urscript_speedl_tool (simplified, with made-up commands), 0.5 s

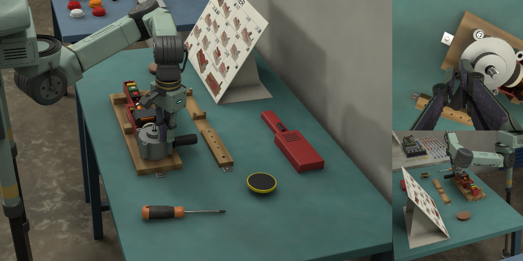R -48 873 1301, 0 100 0, -67 0 75, 8. Base. Camera 974, 2 55 83, 100 -3 0

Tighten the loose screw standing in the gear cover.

speedl(in_tool([-0.004, -0.007, -0.002, -0.01, 0.00, -1.41]), a=5)
rq_move(207)
set_base([0.000, 0.000, 0.000])
